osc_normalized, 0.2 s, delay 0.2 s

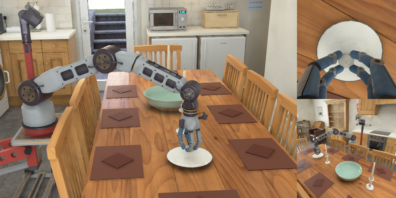R 999 -278 63, 0 1 -100, 47 -88 -1, 16, tips 19 -16 146, 18 16 146, -18 13 145, -18 -14 146. Base. Camera 759 -1621 741, 5 95 -32, 100 -6 -2

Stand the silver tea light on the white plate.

[0.022, 0.016, -0.058, 0.001, 0.000, 0.011, 0.99, 0.000, 0.000, 0.000, 0.000, 0.000, 0.000, 0.000, 0.000, 0.000, 0.000, 0.000, 0.000, 0.000, 0.000, 0.000]
